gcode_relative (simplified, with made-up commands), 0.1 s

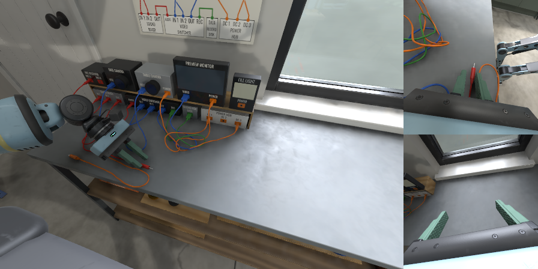R 505 -343 264, 69 11 -71, 15 -99 -1, 110. L 451 286 22, -5 -71 -70, -100 8 -1, 21. Base. Head 17 46. Camera 231 24 430, 67 21 -72, 29 -96 0

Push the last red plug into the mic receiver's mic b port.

T2 G91 G1 X0.0 Y-0.7 Z-1.6 A0.0 B0.0 C0.0 S21.2
